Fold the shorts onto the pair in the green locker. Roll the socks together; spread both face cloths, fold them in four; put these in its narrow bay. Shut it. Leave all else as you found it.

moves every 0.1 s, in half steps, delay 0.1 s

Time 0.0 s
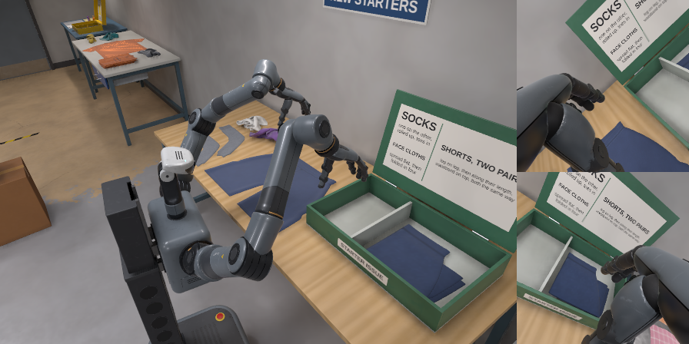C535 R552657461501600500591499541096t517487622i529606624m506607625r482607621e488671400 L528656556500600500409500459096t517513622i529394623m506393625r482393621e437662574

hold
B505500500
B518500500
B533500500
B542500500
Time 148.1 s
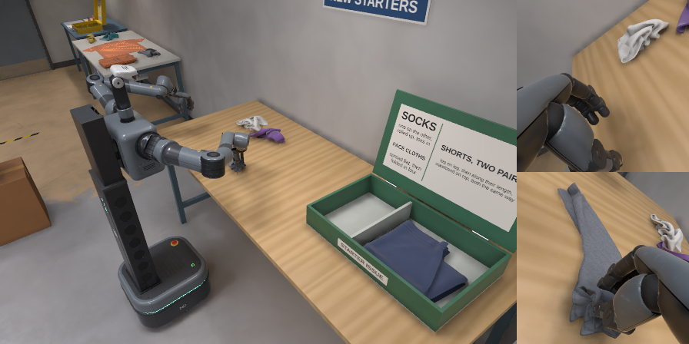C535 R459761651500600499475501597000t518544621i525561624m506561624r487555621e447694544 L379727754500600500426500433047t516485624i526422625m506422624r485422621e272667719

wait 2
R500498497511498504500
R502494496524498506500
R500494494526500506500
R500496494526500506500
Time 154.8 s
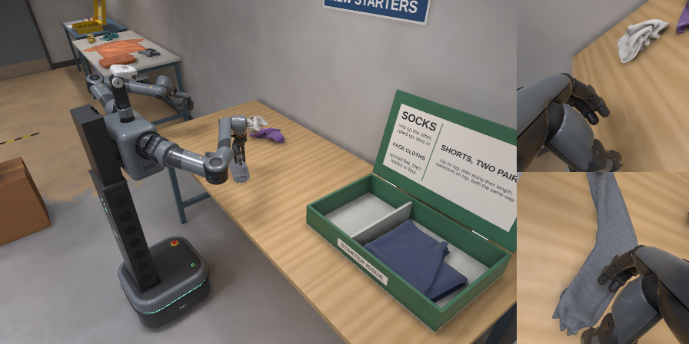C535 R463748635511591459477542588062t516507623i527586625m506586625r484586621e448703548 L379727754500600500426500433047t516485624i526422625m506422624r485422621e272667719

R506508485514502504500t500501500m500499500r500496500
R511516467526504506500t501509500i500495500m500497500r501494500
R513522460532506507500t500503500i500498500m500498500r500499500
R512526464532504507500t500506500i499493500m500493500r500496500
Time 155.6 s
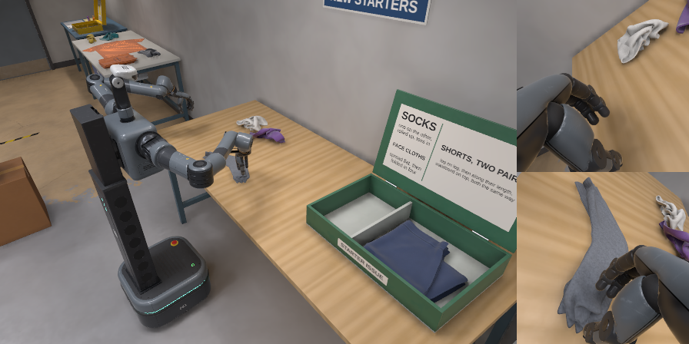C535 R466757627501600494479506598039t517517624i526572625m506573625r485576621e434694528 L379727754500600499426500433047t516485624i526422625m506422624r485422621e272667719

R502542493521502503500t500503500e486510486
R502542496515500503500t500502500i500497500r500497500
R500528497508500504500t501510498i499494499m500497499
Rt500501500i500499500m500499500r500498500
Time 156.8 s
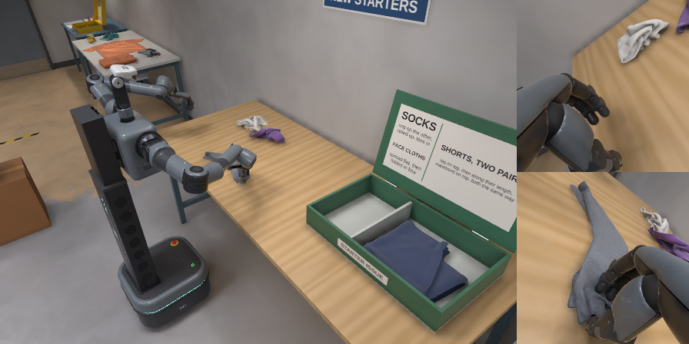C535 R466767627498600508480491598032t517523623i526571625m506571625r485571621e432698526 L379727754500600500426500433047t516485624i526422625m506422624r485422621e272667719

R500504500
R498506501
R498506501t500502500i500498500m500498500r500498500
R500506500t500503500i500499500m500499500r501494500
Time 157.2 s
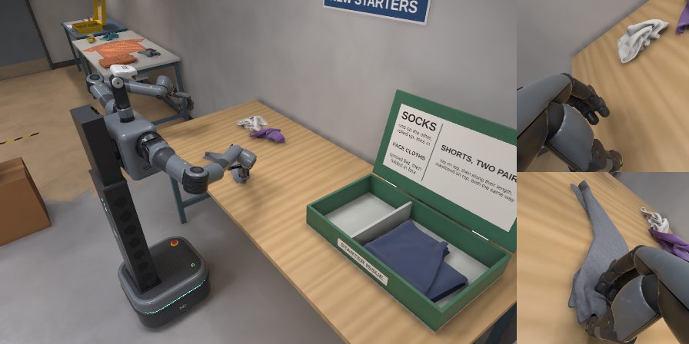C535 R466768627498600508480491598032t517522623i526570624m506570625r485571621e432699526 L379727754500600500426500433047t516485624i526422625m506422624r485422621e272667719

Rt501513498i500494499m500497499
Rt502523494i499488497m500494498
Rt503530489i499484495m500491497r500498500
Rt503525489i499484495m500490497r500497500
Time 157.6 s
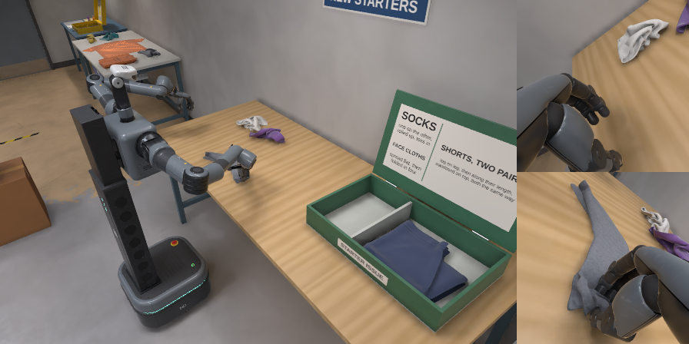C535 R466768627498600508480491598004t518542619i525560622m506565623r486565621e432699526 L379727754500600499426500433047t516485624i526422625m506422624r485422621e272667719

Rt501514495i499490497m500493499r500496500
R500504500t501509497i499492498
Rt500505499i499493499m500496500r500497500
Rt500501501i500495500r500497500
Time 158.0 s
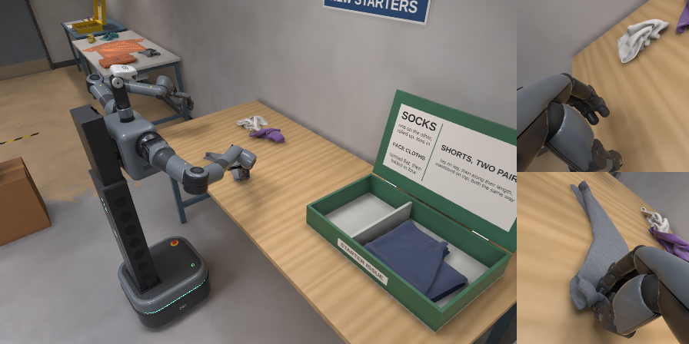C535 R466768627498600509480491598003t518541621i525559623m506562623r486559621e432699526 L379727754500600500426500433047t516485624i526422625m506422624r485422621e272667719

Rt500499501i500497500m500497500r500497500
Rt500499501r500497500
R500506497t500501500r500497500
Rt500507498i500495499m500496499
Rt501511496i499493498m500495499
Rt502522490i499486495m500492497
Rt504528485i499482492m500489496r500499500
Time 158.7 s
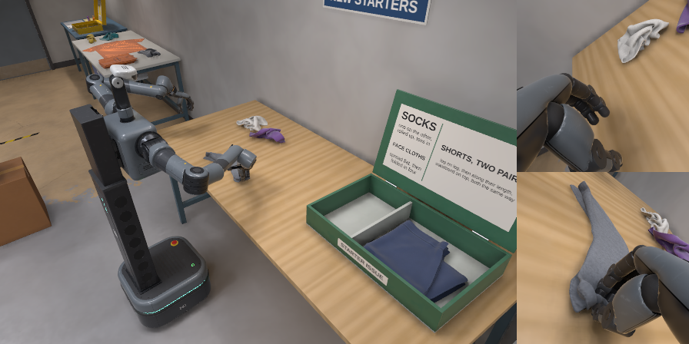C535 R466768627498600509480491598001t518542621i525558623m506560624r487556621e432699526 L379727754500600499426500433047t516485624i526422625m506422624r485422621e272667719

Rt504531483i498480491m500488495
Rr500499500
Rt505530483m500488495r500499500
Ri498479491m500487495r500498500
Rt505530483
hold
Rt505531482i498478490m500487494r500499500
hold
Rm500486494
hold
R500506497497500500500
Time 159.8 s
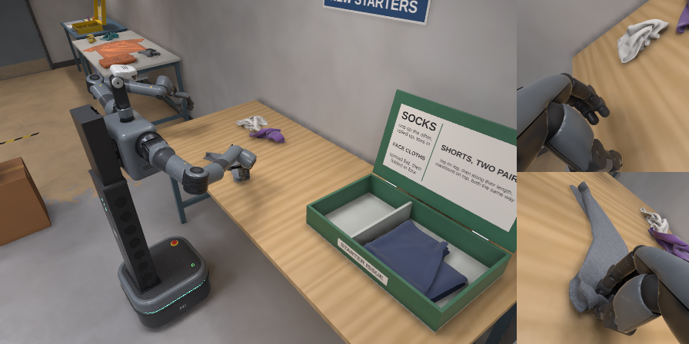C535 R466768627498600509480491598000t516543621i524557624m506559624r487553621e432699526 L379727754500600499426500433047t516485624i526422625m506422624r485422621e272667719

R500496500490500498500t506531482
R500486503479500497500
R498478507474500494500
R498472510474500494500i498478490r500499500
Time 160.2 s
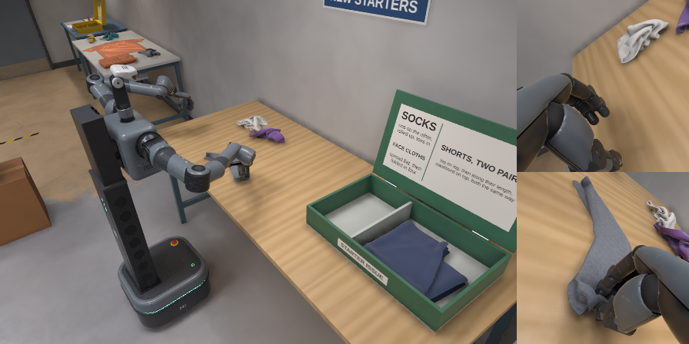C535 R466765627501600496480504598000t516542621i524557624m506559624r487553621e435697528 L379727754500600500426500433047t516485624i526422625m506422624r485422621e272667719

R498472510474500494500t506532482
R496474511475500495500
R496476514475500495500 L500500500
R497478518473500496500m500486494
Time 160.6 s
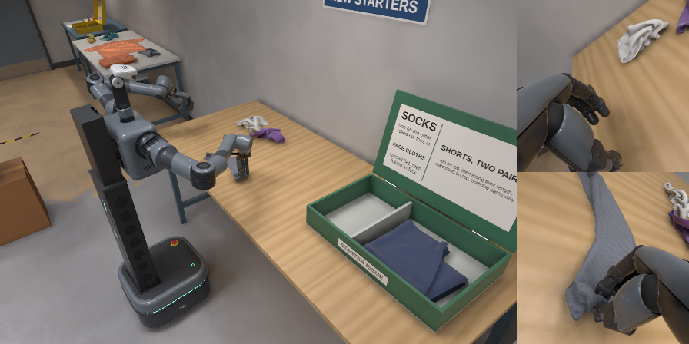C535 R466760629505597478481523595000t516542621i524557624m506558624r487552621e440699534 L379727754500600500426500433047t516485624i526422625m506422624r485422621e272667719

R497480521472498495500
R497484521474498494500t506533481i498478489
R494490521475500495500r500499500
R494496521475500495500
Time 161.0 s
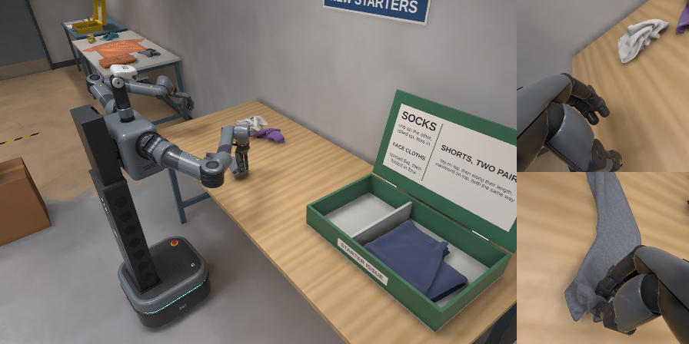C535 R465756632508591459482542589000t516542621i524557624m506558624r487552621e447704545 L379727754500600500426500433047t516485624i526422625m506422624r485422621e272667719

R495498522474500494500
R495500525474500494500
R494500526475500495500
R492500528475498495500
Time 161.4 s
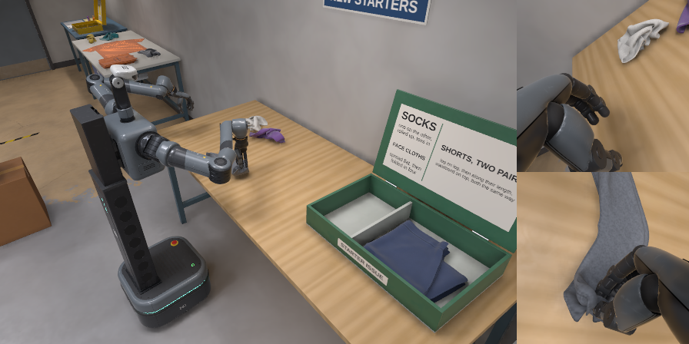C535 R464756637511581442484559579000t516542621i524556624m506558624r487551621e452708558 L379727754500600500426500433047t516485624i526422625m506422624r485422621e272667719

R493504529475498495500
R492508531475500495500e516500568
R492512531478500495500e513488562
R493516529481498496500e511482556
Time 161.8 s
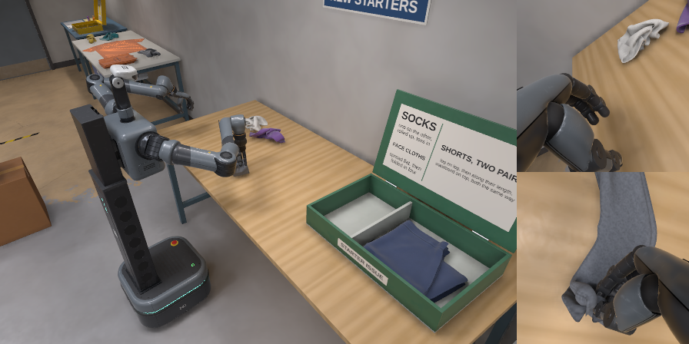C535 R463757643514569429486573567000t516542621i524556624m506558624r487551621e455709573 L379727754500600500426500433047t516485624i526422625m506422624r485422621e272667719

R494522526483500496500e508482553
R495524525486500496500i498478490e506484550
R495524522487500498500e503484547
R494526518490500498500e500496540
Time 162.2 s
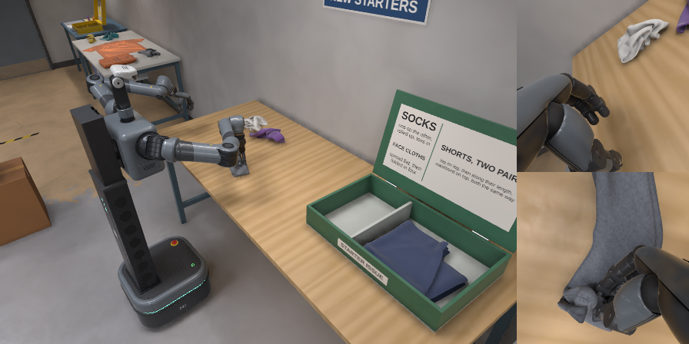C535 R462761648516559421488581558000t516542621i524556624m506557624r487551621e457705584 L379727754500600500426500433047t516485624i526422625m506422624r485422621e272667719

R496518511493500498500
Rt507534480i498478489m500487494
hold
hold
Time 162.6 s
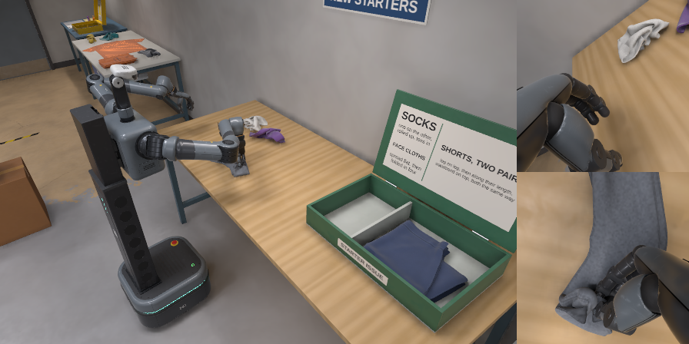C535 R462763649516556419489583555000t516542622i524556624m506557624r487551621e456706587 L379727754500600500426500433047t516485624i526422625m506422624r485422621e272667719

hold
R500500503510500502500t506533482i498479490
R500500506518498503500t504521491i499487495m500492497r500503500
R500498506521498503500t502503499i500498499m500499499r499507500
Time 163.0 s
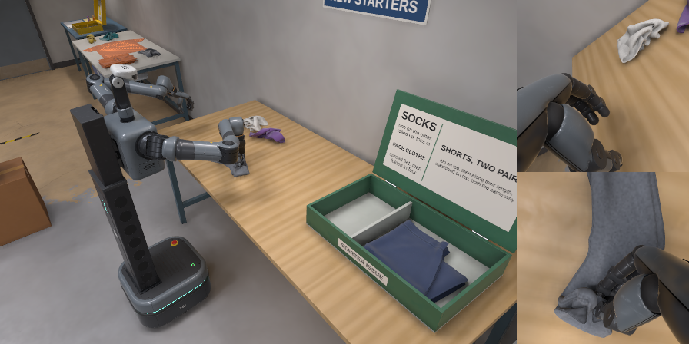C535 R462764650516562423488579561000t516541622i524556624m506557625r487552621e457706584 L379727755500600499426500433047t516485624i526422625m506422624r485422621e272667719

R500498506521500506500t501494502i500503500m500502500r499508500
R500498506521500506500t501490502i501506501m500504500r499508500
R500500506522500505500i500504500m500502500r500503500
R501500504524500503500t500491500i500505500m500505500r500504500
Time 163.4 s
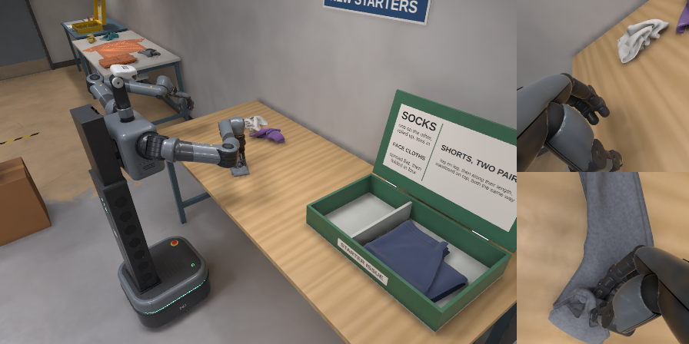C535 R461764652514574434485567572012t517532624i525561625m506561625r486561621e456706578 L379727755500600499426500433047t516485624i526422625m506422624r485422621e272667719

R500500503525500505500t500498500i500501500m500502500r500502500
R498500501526500506500t500498500i500503500m500504500r500504500
R500500503526502506500t500499500i500503500r500503500
R500502503525502505500t500497500i500504500m500503500r500504500
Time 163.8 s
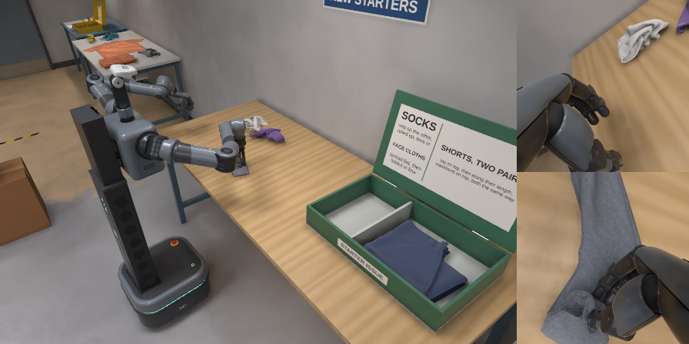C535 R461764653511586449483552584019t517529624i525564625m506565625r486564621e455706569 L379727754500600499426500433047t516485624i526422625m506422624r485422621e272667719

R500502503525500505500t500499500i500502500r500502500
R500500500526500506500t500497500i500503500m500503500r500504500
R500500500526500506500t500498500i500502500m500502500r500502500
R500500500526500506500t500497500i500503500m500503500r500503500
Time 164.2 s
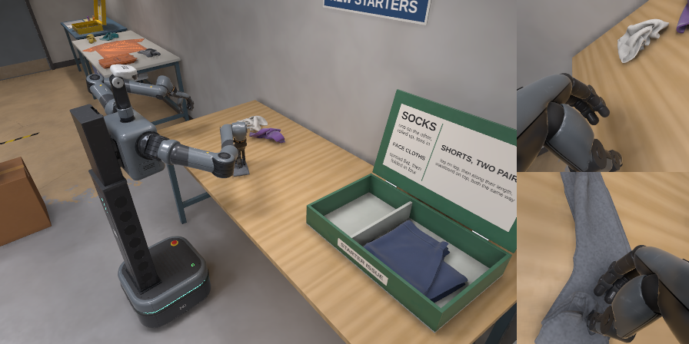C535 R461765654507594467480534592025t517526624i525568625m506568625r486568621e453706560 L379727754500600499426500433047t516485624i526422625m506422624r485422621e272667719

R501500502528500505500
R501500502528500505500t500498500i500502500m500502500r500502500e485494458
R500500500525502505500t500498500r500502500
R500500500525502505500i500501500m500501500
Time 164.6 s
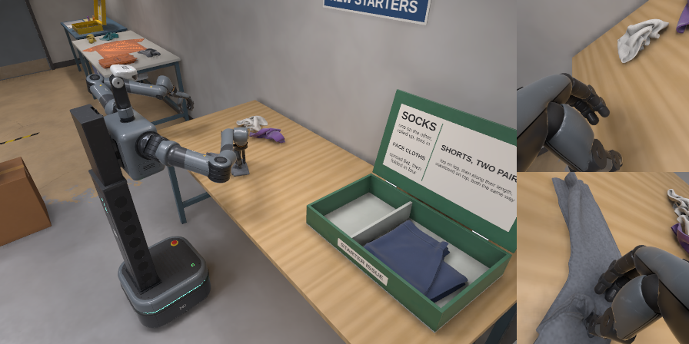C535 R461765655503599486480515597030t517524624i526570625m506570625r485570621e450706552 L379727754500600499426500433047t516485624i526422625m506422624r485422621e272667719

R500502500526500506500t500498500i500502500m500502500
R501502502526500506500r500501500
R500502506525500505500i500501500m500501500
R498502510522500505500
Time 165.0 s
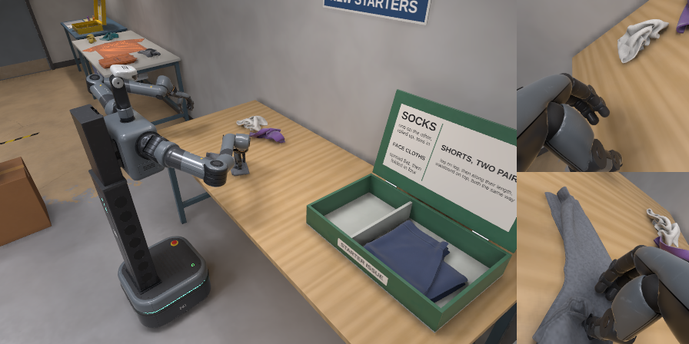C535 R460765656499600505480495598034t517522624i526572625m506572625r485572621e447706545 L379727754500600499426500433047t516485624i526422625m506422624r485422621e272667719

R496502511519500504500
R499502508513500502500
Rt500500499
hold
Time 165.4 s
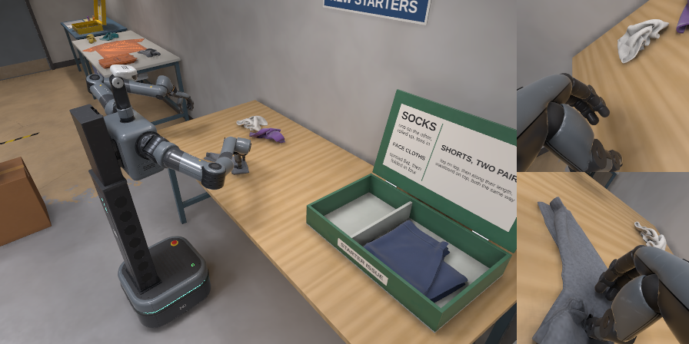C535 R460765658497599514480485597034t517521623i526572625m506572625r485572621e446707544 L379727754500600500426500433047t516485624i526422625m506422624r485422621e272667719

R500500500i500501500m500501500r500501500
R499482498504500502500t500499500
R500464497510500502500t500497500i500503500m500503500r500503500
R504456489513500502500
R506460479515500503500t500497501i500503500m500503500r500503500
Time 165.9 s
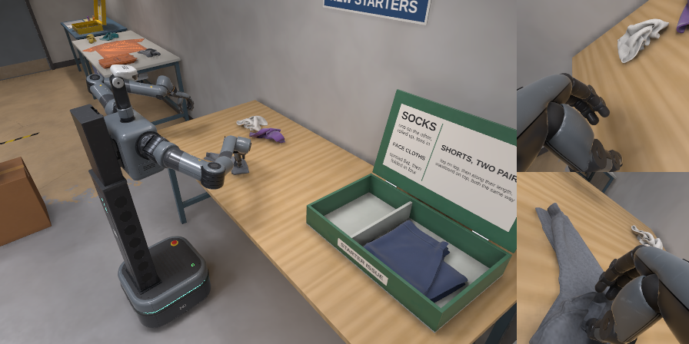C535 R460760658496598519480481596038t517519623i526574625m506574625r485574621e444704541 L379727755500600499426500433047t516485624i526422625m506422624r485422621e272667719

R507470468515500503500e479462463
R509480458514500504500t500498500i500502500m500502500r500502500
R511488454511500504500r500502500
R510494453508500504500t500498500i500502500m500502500r500502500
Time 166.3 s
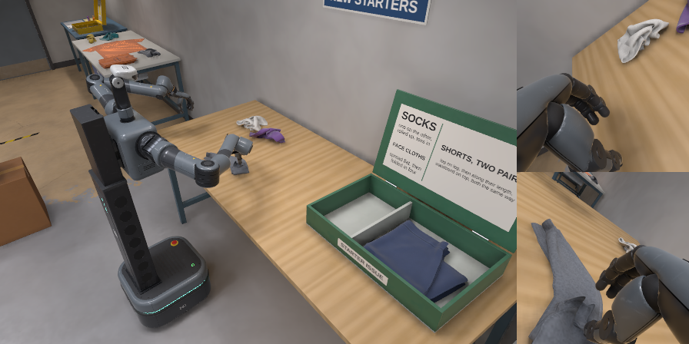C535 R461754651494595529480470593043t517517624i526576625m506577625r485577621e439696533 L379727754500600499426500433047t516485624i526422625m506422624r485422621e272667719

R510496453507500502500
R509498455506500500500r500501500
R507500471504500502500
hold
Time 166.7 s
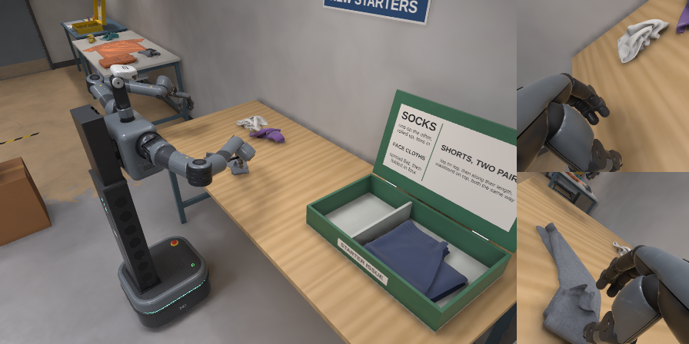C535 R463753641494594534481465592047t517515624i526578625m506578625r485578621e435692528 L379727754500600499426500433047t516485624i526422625m506422624r485422621e272667719

R500500500
hold
R498502501497500500500t500503500i500498500m500497500r500497500
R501514507492500499500t501506500i500497500m500498500
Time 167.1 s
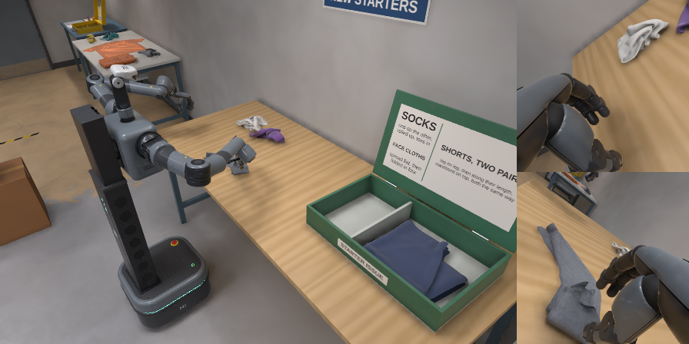C535 R463754641493594534481465592046t517515624i526578625m506578625r485578621e435692528 L379727754500600499426500433047t516485624i526422625m506422624r485422621e272667719

R500528513485500497500t500503500i500498500m500498500r500498500
R500536516483500496500t500504500i500498500m500498500r500498500
R498538513483500496500t501512498i499493499m500495499r500498500
R498538507483500496500t500503500i500498500m500498500
